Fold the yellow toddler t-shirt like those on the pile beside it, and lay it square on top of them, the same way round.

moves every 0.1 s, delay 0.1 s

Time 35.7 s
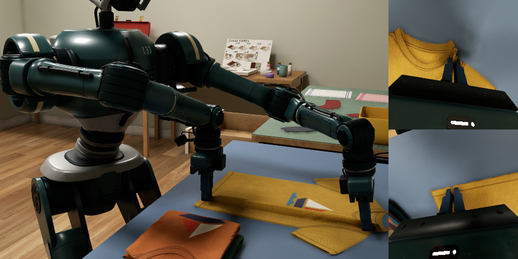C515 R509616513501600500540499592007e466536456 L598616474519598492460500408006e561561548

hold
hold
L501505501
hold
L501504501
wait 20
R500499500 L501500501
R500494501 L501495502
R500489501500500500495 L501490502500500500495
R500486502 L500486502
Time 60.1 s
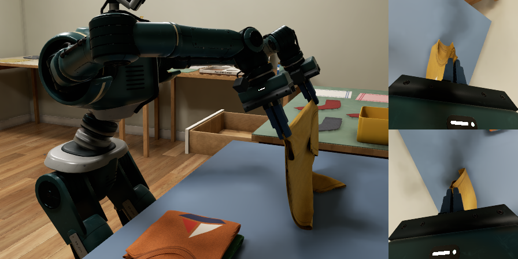C515 R550565481542589482418546535003e463513450 L589565570550586500581453465004e545536640

L500500500
hold
hold
hold
hold
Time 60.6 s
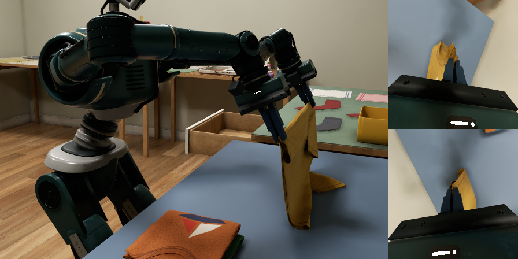C515 R549566481542589482418546535003e463513450 L588567571550587500581454465004e545537641

hold
hold
hold
hold
hold
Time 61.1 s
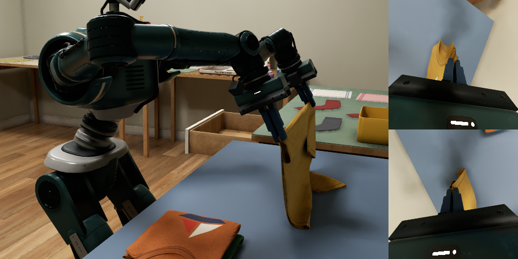C515 R549566481542589482418546535003e463513450 L588567571550587500581454465004e545537641

hold
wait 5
R499502501 L498501500
R492510504500500501500 L491509504501499501500
R484519508 L484517508
R479523509501500501500e493504496 L479522510501500501500
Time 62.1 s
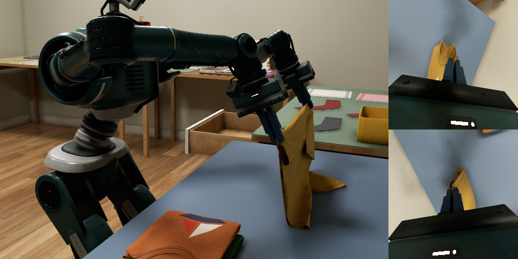C515 R546569482541589482418545535003e462513449 L585569572549587501582455465004e545537642

R478523510501500501500 L478523510501500501500e495508513
R478521509 L479522510e495505512
R478522509500500502500 L479521509500500502500
R479522509 L479522509
R479522510501500502500 L480522509
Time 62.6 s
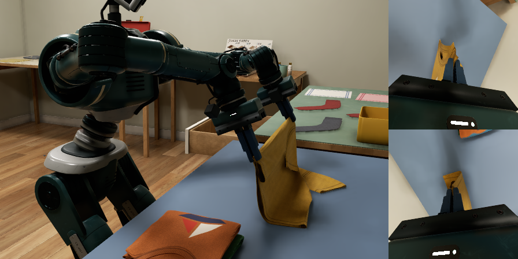C515 R535581487540590483417543536003e459517447 L574581577547588502583457464004e542542649

R479521509 L480521509501500501500
R479520508501500501500 L480521508501499502500
R480520509501499501500 L480521508
R481520509500499502500 L481520508501500501500
R482520508500500502500 L482520508501500501500
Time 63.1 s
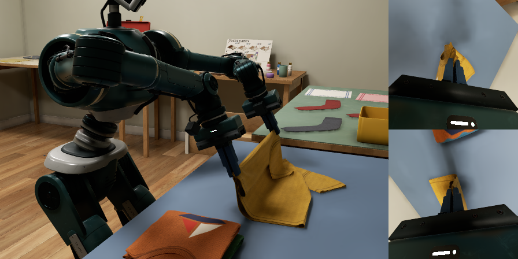C515 R524592492538591484416541536003e457521445 L563592582545589503584459465004e539546653

R482519508 L483519507500500502500
R482518507501500501500 L483518507500500502500
R482517507501500502500e500506499 L482517508
R483516507e501505499 L483516507501500501500
R483515508500500502500e502506499 L484516507501500502500
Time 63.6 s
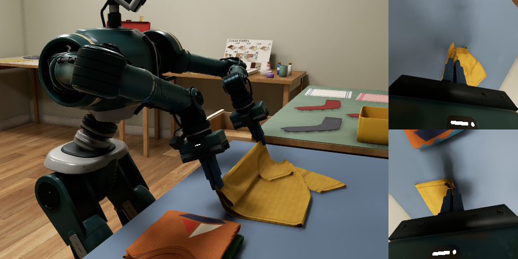C515 R515602496535592485415539537003e457526444 L553602586543590504585461464004e536550657

R483514507501500502500e501507500 L484514507501500502500
R484512507501500502500 L484512507501500502500
R485511507501500502500 L484511507
R485510507 L485511507501500502500
R485509506501500502500 L486510506501500502500
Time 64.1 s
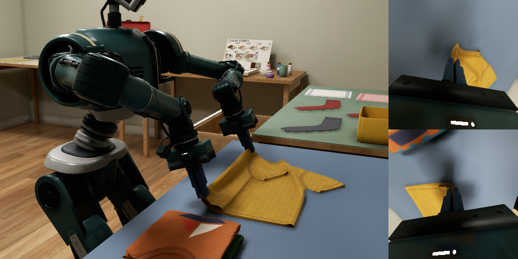C515 R506609500533593486414535537003e458530444 L545609589541591505586464463004e534553659

R486508505501500503500 L487508505501500503500
R487507505 L487507505
R488507505501500502500 L488507505501500502500
R489506505501500502500 L489506505501499502500
R491505504501500502500 L491505504501499502500
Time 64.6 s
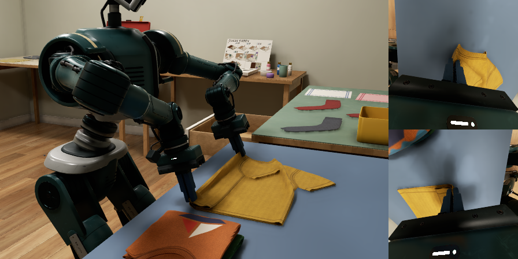C515 R499613503529595488413532538003e458533444 L538613592537593507587468462004e533555661

R494503503 L494503503
hold
hold
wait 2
R500500500500500500523 L500500500500500500522
hold
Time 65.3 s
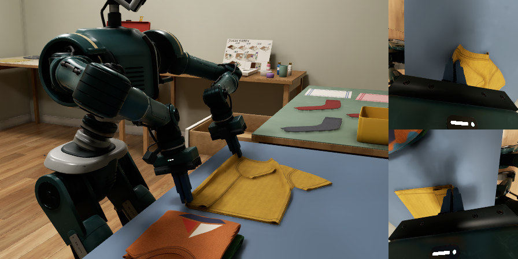C515 R497614504528595488413531538003e458534444 L536614593536593508588469463004e532556661

hold
hold
hold
hold
R499499500500500500518 L500499500500500500518
R498497501 L498497500
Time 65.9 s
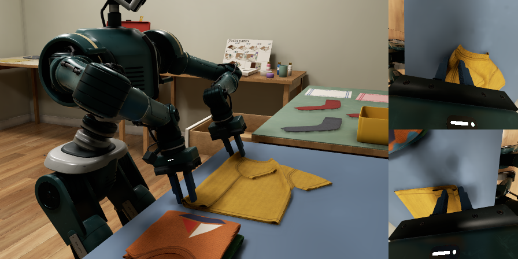C515 R497614504528595488413531538026e458535444 L536614593536593508588469463026e532556661

R497494501 L496495500
R497492501 L495493499
R497491501 L496491499
R497490502 L497490499
R498489501500500501500 L498489499499501502500
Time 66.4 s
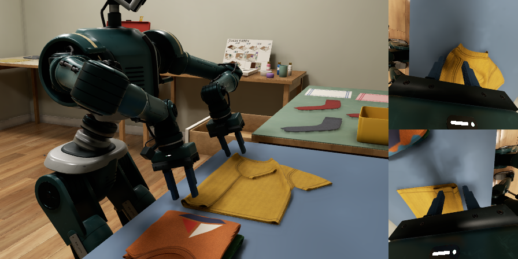C515 R496611504528595488413531538044e457533444 L534611593536593508588469463044e533556661

R499488500501500503500e499487501 L498488498499501504500
R500486500502500506500e498484500 L498487498499501508500
R501485500503500509500 L499486497498501511500
R503485500504500510500 L501485496498501513500
R504485499505500510500 L502484496498502513500
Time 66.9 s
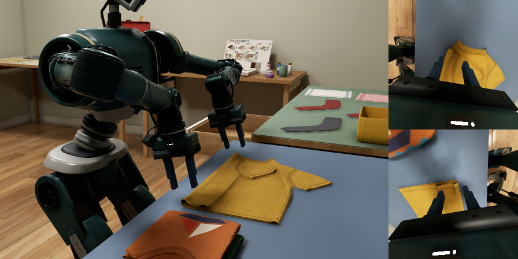C515 R495604505520597491411522539044e456527444 L533604592526596505590478462044e533552662

R504485498504500509500 L503484495498502512500e501488504
R505484498503500508500 L504485495497501511500e501488501
R506486499503500508500 L504486495498501510500
R506488498503500507500 L504488496499501508500
R504491498502500505500 L503491497499501506500
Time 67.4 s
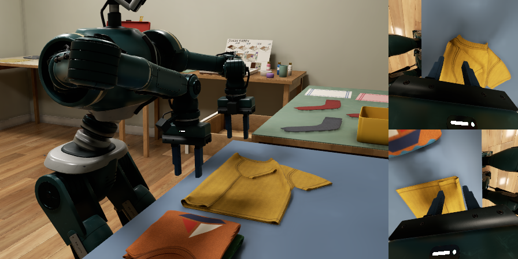C515 R498596504504600498408505540044e455522444 L535596589505600501592496461044e533546663

hold
L500499500
R500500500
hold
R504500499 L505500496
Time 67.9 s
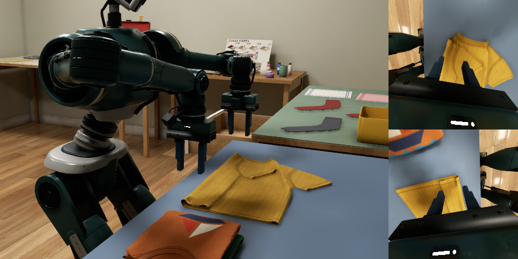C515 R499593504500600500408500540044e456521444 L535593588500600500592500460044e534545663

R510500496 L512500490
R515501493 L518500485
R518501492 L522500482
R520501492 L525501481
R522501491 L526502479
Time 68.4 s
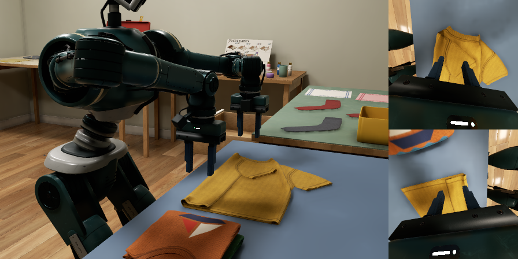C515 R505593501500600500408500539044e457522445 L544593582500600500592500460044e537546657

R524502490 L528502478
R524502490 L528502477500500500500
R523503490e509500505 L529502477
R524504489e510499506 L529503477
R524504489 L529504478
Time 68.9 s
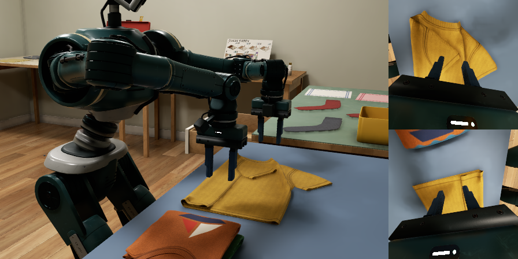C515 R518595496500600500408500540044e462523447 L559594570500600500592500460044e543548644

R523504490 L528505478500499500500
R522505491 L527505479
R521505491 L525505480
R520506491 L524506482
R519506492 L523507483
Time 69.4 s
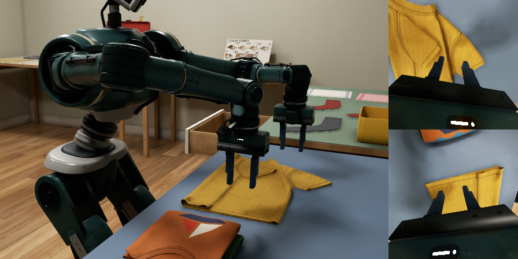C515 R530597490500600500408500540044e468525450 L574597559500600500592500461044e546548629

R518508493 L521509484
R516511494 L519511486500500500500
R514514493 L517514488
R513517494 L515517488
R511518495 L513518489
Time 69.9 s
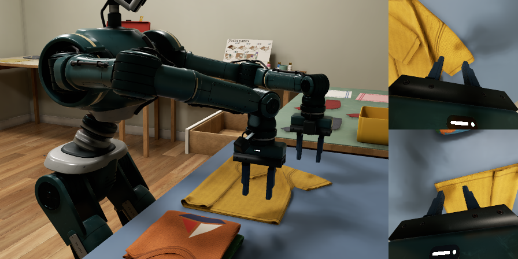C515 R538603487500600500408500540044e473529453 L584603551500600500592500461044e547549616

R510518496 L512518491
R508516496 L510517493
R506515497 L508515495500500500500
R505510498 L506511496
R502505499
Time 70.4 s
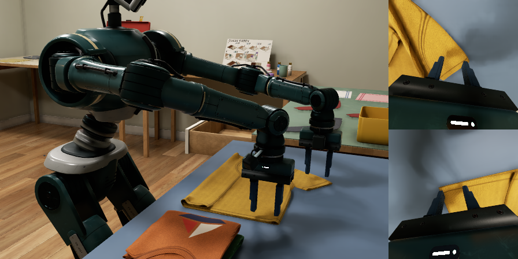C515 R543612485500600500408500540044e476534456 L590611547500600500592500461044e545552607

hold
hold
hold
R501501500 L500501500
R501503500 L500504500
R500505500 L501506500
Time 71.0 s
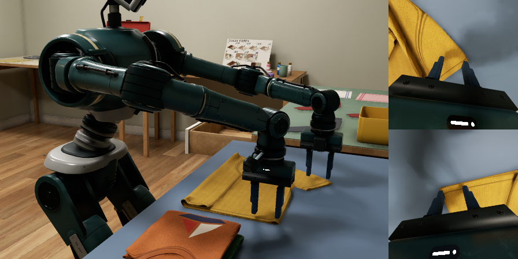C515 R543612485500600500408500540044e477535456 L591612547500600500592500461044e545553606

R500505500 L501506499500501500500
R500504500 L501504499
hold
R500501500 L500501500
hold
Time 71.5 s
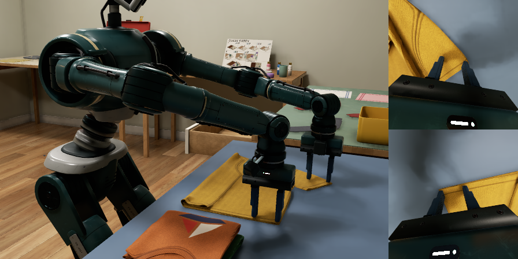C515 R543614485500600500408500540044e477536457 L591614547500600500592500460044e545554605

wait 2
R500501500 L500501500
R500503500 L500502500
R500504500 L500503500
R500504500 L500504500
R500503500 L500504500
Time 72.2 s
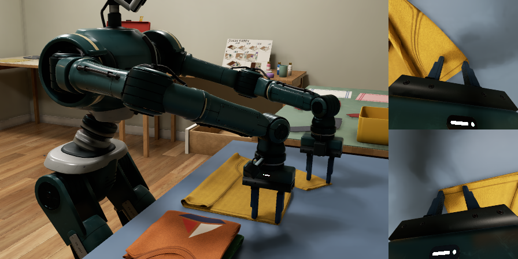C515 R544615485500600500408500540044e477537457 L591615547500600500592500460044e545554605

R500504500 L500504500
L500504500
L500504500
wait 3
R500504500501500500493 L500504500501500501494
hold
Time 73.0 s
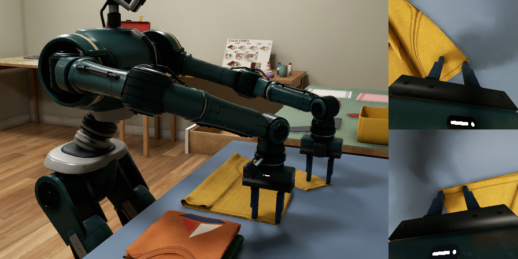C515 R544616485500600500408500540044e477537457 L591616546501600500592499460044e544555604

hold
hold
R499503500500501501494 L500504501500500500494
hold
R500504500
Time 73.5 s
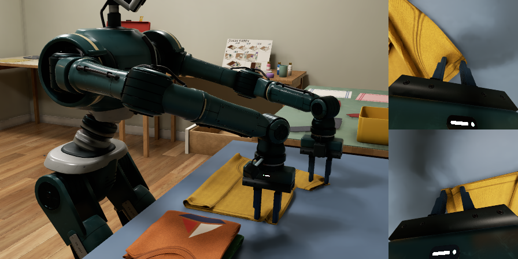C515 R544616485500600500409500540032e477537457 L591616546501600500592499460033e544555604

hold
R500504500500499500493 L499505501501500501493
hold
L500504501
R499503500
R499504500500500501494 L500504501500500501494
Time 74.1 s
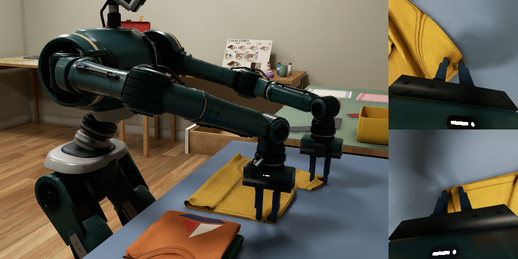C515 R544616485500600500408500540025e477537457 L591616546501600500592499460026e544555604

hold
hold
L500505501
R500503500501500500494 L500505501501500500494
hold
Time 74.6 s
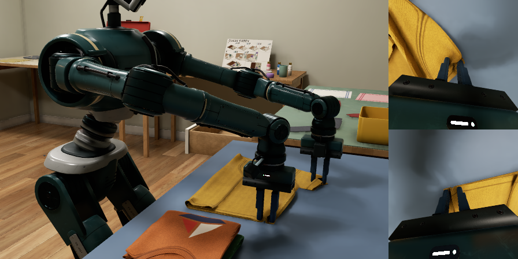C515 R544616485500600500408500540015e478537457 L591616546500600499592499460016e544555604

R500504500
L499504501
R500504500500500500494 L499504501500499501494
hold
hold
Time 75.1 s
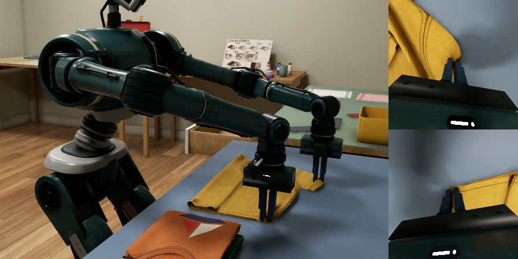C515 R544616485500600501408500540007e477537457 L591616546500600499592499460007e544555604

L500505501
L500505501501500500495
hold
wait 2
L500504502
hold
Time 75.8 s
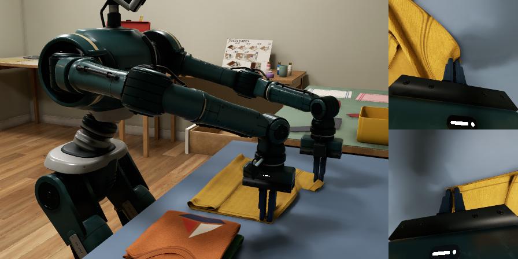C515 R544616485500600501408500540007e477537457 L591616546501600500592499460004e544555604

R499503500
L500505501
R500504500500500501495
hold
L500504501
hold
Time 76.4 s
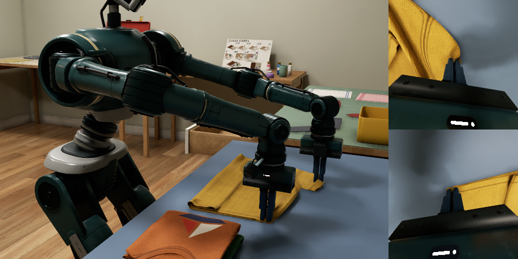C515 R544616485500600501408500540004e478537457 L591616546501600500592499460004e544555604

hold
L500505501
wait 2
R500503499 L501501503
R500502499 L502496504
R499501500 L503492504
R499500500 L502488503
R500499500 L502485503500500501500
R500498500 L503483504
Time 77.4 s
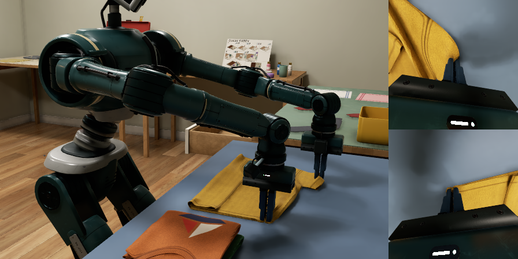C515 R543615485500600501408499540004e477537457 L592613548500600500592500460003e545554606

R500497500 L502483503
R499496500 L500483502
R499495500 L498481502
R499495500 L495480503
R499495501 L491480505
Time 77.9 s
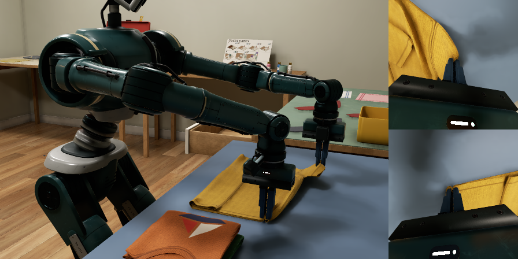C515 R543614485500600501408499540004e477536457 L592604549499600500592500460003e546550608

R498494501499500499500 L488479507
R497494501 L486481507
R497495501 L485483507500500500500e502493516
R497496501500500499500 L485486507500500498500
R497496502499500497500 L486488507499500497500
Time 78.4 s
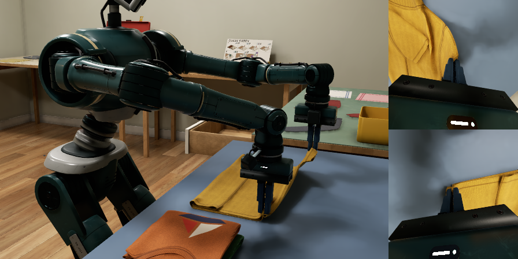C515 R542611485500600500408501540004e476534456 L585594552500600500592500460003e547546616

R497496502498500496500 L485490507498500496500
R497496501498500496500 L485491507498500496500
R497496501499500497500 L485493507499500497500
R496497502499500497500 L486494506499500498500
R496498501499500497500 L487495506499500498500
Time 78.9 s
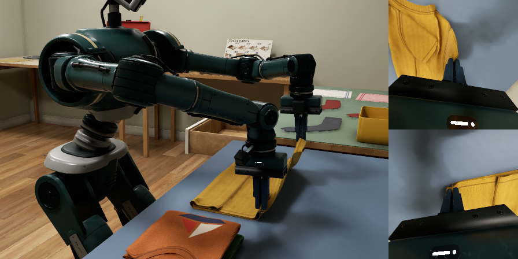C515 R540608486507600497408507540004e473532453 L577588556506600498592493460003e547546626

R497499501499500498500 L488496505499500498500
L493498503
hold
R500500500 L500500500500500500500
hold
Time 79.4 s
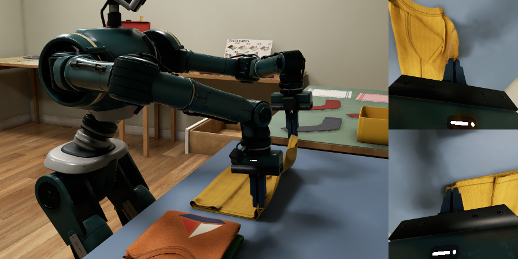C515 R539608487509599496409510540004e472531452 L572587558509600496591491460003e547546630

hold
hold
R499500500499500498500 L496500502499500498500
R498500501498500497500 L491500504498500496500
R498500501498500496500 L488501505498500495500
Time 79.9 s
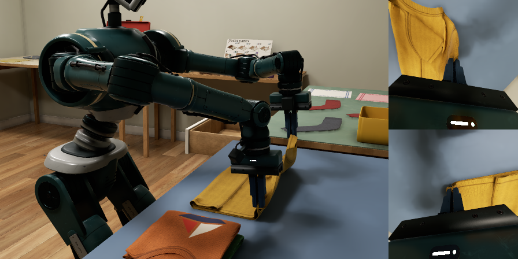C515 R539608487511599495409512539004e471531452 L571587559511599495591489460003e547546631

R498499501498500495500 L487502505498500495500
R498500500498500494500 L486504506498500494500
R497500501497500494500 L485504506497500494500
R497500502497500493500 L484505506497500493500e495502518
R497500502497500493500 L484506507497500493500e495501516
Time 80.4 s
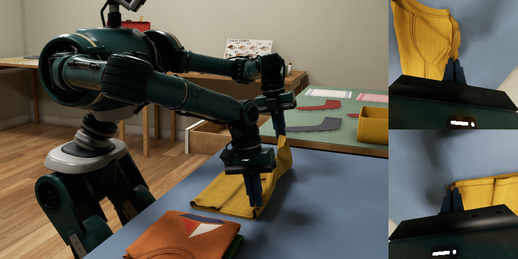C515 R538608487521597491411523539004e469530450 L563588562521597491589477461003e545548638

R497500501497500493500 L484508507497500493500
R497500501497500493500 L484510506497500493500
R497501501497500493500 L485512506497500493500
R496503502497500493500 L486514506497500493500
R496504502496500493500 L487516506497500492500
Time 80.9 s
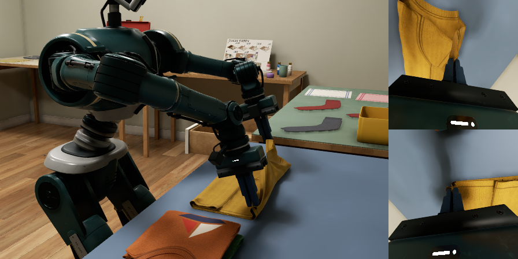C515 R536608488533593486414536537004e466530448 L555594565533593486585464463003e542550646

R497504502497500493500e497501498 L488517506497499492500
R497504501497500493500e497502498 L489517505497500494500
R497503501497500493500e497504498 L490516504497500495500
R497502501497500494500 L491514503498500495500
R498503501498500495500 L492514503498500496500
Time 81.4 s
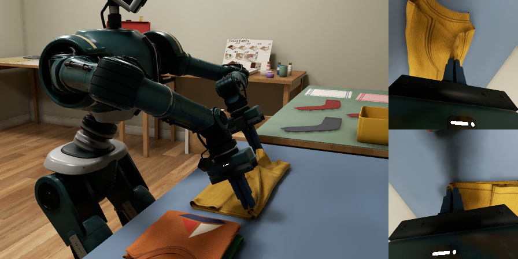C515 R534610489545587480420549535004e464532447 L549603568544588481581452465003e538556651

R498503501498500495500 L494514503498500496500
R498503501498500495500 L495513502498500496500
R498502501498500496500 L496511502499500497500
R499502500498500497500 L497509501499500498500
R500501500499500498500 L498506501
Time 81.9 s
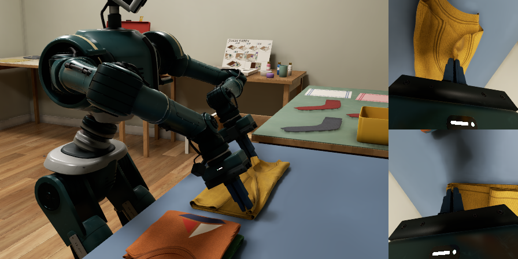C515 R533611489552583477424556533004e463534447 L546609569549584479577446467003e536560653

L499502500500500499500
L500500500
hold
R500500500500500500514 L500500500500500500515
hold
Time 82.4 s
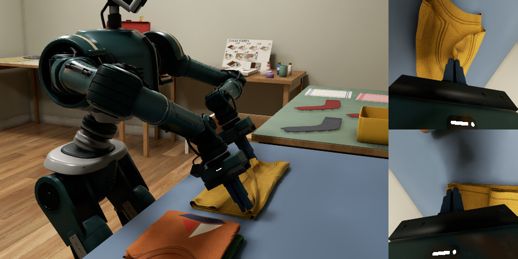C515 R533611489552582477425557533004e463535447 L545610569550584479577445467004e535561653

hold
hold
R500500500500500500522 L500500500500500500522
R498498501 L499498501
R497496502 L497495502e500494502
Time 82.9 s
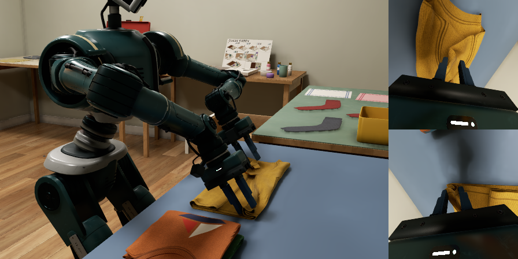C515 R533611489552582477425557533031e463535447 L545610569550584479577445467032e535561653

R496494502 L495493503
R495493502 L495493503
R495492502 L495492503
R494490503 L495490502
R493489503500499500500 L494489502
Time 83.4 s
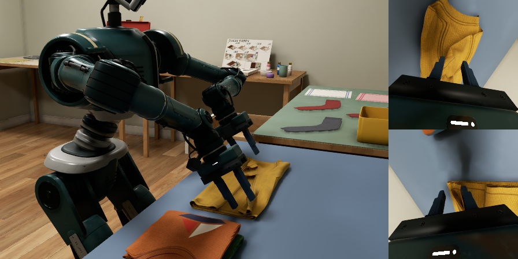C515 R531608490552582477425557533040e463533446 L543606571550584479577445467040e535559654

R492489502500499501500 L494489502501501501500
R492489503501497506500 L494489501504504505500
R490489504502494512500 L494490501507506509500
R489488503503492514500 L493489501508508511500
R489488503503492514500 L493489501508508511500
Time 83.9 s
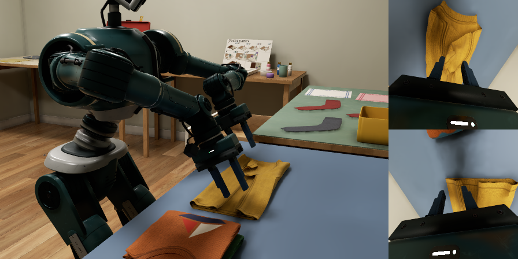C515 R526602492544588482417548528040e460528445 L540600572542589482579455458040e537556653

R489487503503493513500 L493489501507508510500
R489487503502493513500 L494489501507507510500
R489488502502493512500 L495489501507506509500
R490489502502494511500e499489502 L496490500506506508500
R492490501502495509500 L496492500505505507500
